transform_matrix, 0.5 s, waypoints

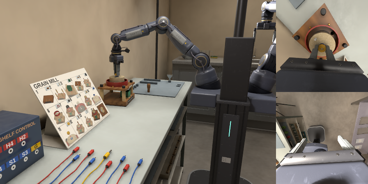R 402 -189 400, 0 0 -100, 0 -100 0, 110. L -103 722 193, 0 0 -100, -61 -79 0, 26. Base. Camera -1453 73 474, 90 33 -27, 35 -94 0
right matrix: 1.000 -0.001 -0.001 0.402 -0.001 -1.000 0.000 -0.189 -0.001 0.000 -1.000 0.400; gripper: 0.110
left matrix: 0.789 -0.614 0.000 -0.103 -0.614 -0.789 0.000 0.722 0.000 0.000 -1.000 0.193; gripper: 0.026
base: 0.000 0.000 0.000

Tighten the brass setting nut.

right matrix: 1.000 -0.001 -0.002 0.402 -0.001 -1.000 0.001 -0.189 -0.002 -0.001 -1.000 0.400
left matrix: 0.959 -0.285 0.000 -0.103 -0.285 -0.959 -0.003 0.722 0.001 0.002 -1.000 0.192; gripper: 0.041
